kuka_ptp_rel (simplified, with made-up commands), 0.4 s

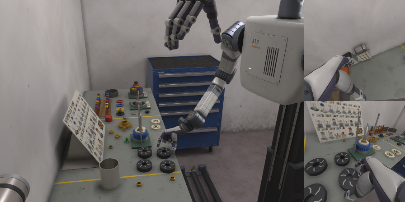R joints -33 39 -18 102 -35 -46 139, 323 -376 834, 45 21 -87, 42 -91 0, 58, tips 15 -3 124, 15 96 125, 7 43 74, -10 40 66, -21 39 59. L joints 117 45 -76 101 85 -98 55, 531 191 1496, 0 0 -100, -100 0 0, 96, tips 15 12 123, 21 -106 124, 4 -106 125, -13 -107 122, -28 -104 102. Torso joints 914. Base. Camera 823 665 1589, -35 -85 -39, -92 38 -1

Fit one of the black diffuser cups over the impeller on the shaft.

R: PTP_REL {A1 0.87, A2 -1.32, A3 -0.21, A4 -2.49, A5 -1.37, A6 1.47, A7 0.58}
R: GRIP(51.6)
R: SET_thumb({thumb_x 0.1, thumb_y 1.9, thumb_z 0.0})
R: SET_index({index_x 0.0, index_y -2.1, index_z 0.6})
R: SET_ring({ring_x -0.9, ring_y 0.0, ring_z -0.1})
